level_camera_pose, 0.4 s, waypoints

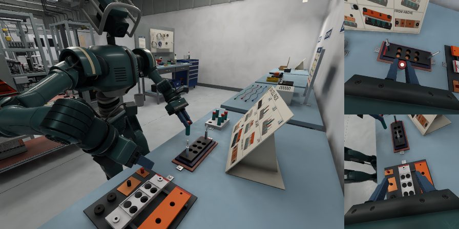R -89 270 344, 38 76 52, 80 0 -59, 72. L 76 319 665, 54 74 -41, -60 0 -80, 20. Base. Camera 428, 0 38 92, 100 -1 0
R478567336538576552580500441072 L519580416554574459440500420020 B500500500

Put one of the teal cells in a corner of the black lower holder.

R478567336538576552580501441072 L514580399553573458439499421011
